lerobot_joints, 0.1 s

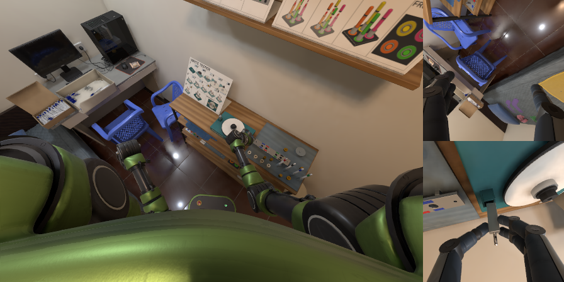R joints -18 7 72 -54 -85 -10, 597 -215 117, 72 -29 -63, 50 85 18, 12, tips 0 -14 144, 12 15 146, -12 15 146. L joints 35 -18 124 -26 -106 -32, 326 462 215, 42 39 -82, -90 5 -44, 126, tips 0 75 145, 12 -74 147, -12 -74 147. Torso joints 816. Base. Camera 94 5 981, 44 4 -90, 8 -100 0
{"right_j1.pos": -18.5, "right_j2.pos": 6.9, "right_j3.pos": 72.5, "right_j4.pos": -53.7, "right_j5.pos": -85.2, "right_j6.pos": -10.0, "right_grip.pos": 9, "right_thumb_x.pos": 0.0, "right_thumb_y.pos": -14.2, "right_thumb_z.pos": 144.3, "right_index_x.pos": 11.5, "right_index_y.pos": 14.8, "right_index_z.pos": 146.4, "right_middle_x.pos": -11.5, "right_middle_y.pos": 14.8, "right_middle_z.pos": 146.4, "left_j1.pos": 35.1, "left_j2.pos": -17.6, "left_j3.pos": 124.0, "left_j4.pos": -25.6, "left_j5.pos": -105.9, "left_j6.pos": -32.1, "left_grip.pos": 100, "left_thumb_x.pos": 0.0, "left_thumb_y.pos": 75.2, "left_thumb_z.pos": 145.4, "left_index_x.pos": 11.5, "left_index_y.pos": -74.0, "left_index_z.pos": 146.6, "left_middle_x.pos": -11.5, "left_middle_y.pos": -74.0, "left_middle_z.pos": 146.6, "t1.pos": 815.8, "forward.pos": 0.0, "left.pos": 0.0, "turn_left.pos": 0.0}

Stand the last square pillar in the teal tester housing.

{"right_j1.pos": -18.5, "right_j2.pos": 6.3, "right_j3.pos": 72.2, "right_j4.pos": -53.8, "right_j5.pos": -84.5, "right_j6.pos": -9.1, "right_grip.pos": 0, "right_thumb_x.pos": 0.0, "right_thumb_y.pos": 4.8, "right_thumb_z.pos": 135.3, "right_index_x.pos": 11.5, "right_index_y.pos": -2.6, "right_index_z.pos": 139.2, "right_middle_x.pos": -11.5, "right_middle_y.pos": -2.1, "right_middle_z.pos": 139.6, "left_j1.pos": 35.1, "left_j2.pos": -17.6, "left_j3.pos": 124.0, "left_j4.pos": -25.6, "left_j5.pos": -105.9, "left_j6.pos": -32.1, "left_grip.pos": 100, "left_thumb_x.pos": 0.0, "left_thumb_y.pos": 75.2, "left_thumb_z.pos": 145.4, "left_index_x.pos": 11.5, "left_index_y.pos": -74.1, "left_index_z.pos": 146.5, "left_middle_x.pos": -11.5, "left_middle_y.pos": -74.1, "left_middle_z.pos": 146.5, "t1.pos": 815.8, "forward.pos": 0.1, "left.pos": 0.0, "turn_left.pos": 0.0}
